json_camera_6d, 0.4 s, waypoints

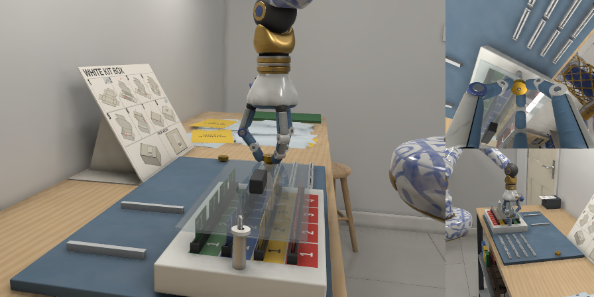R 89 13 791, 0 98 20, 97 5 -23, 20, tips 0 -20 145, 15 10 145, -13 10 144. Base. Camera 298, 2 -98 -21
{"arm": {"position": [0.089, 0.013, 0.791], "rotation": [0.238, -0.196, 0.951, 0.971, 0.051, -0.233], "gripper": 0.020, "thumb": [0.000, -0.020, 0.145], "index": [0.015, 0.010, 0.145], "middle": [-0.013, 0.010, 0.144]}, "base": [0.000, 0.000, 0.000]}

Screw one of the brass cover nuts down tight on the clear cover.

{"arm": {"position": [0.089, 0.017, 0.792], "rotation": [0.332, -0.194, 0.923, 0.943, 0.068, -0.325], "gripper": 0.005, "thumb": [0.000, -0.006, 0.139], "index": [0.000, 0.002, 0.138], "middle": [0.001, -0.004, 0.135]}, "base": [0.000, 0.000, 0.000]}
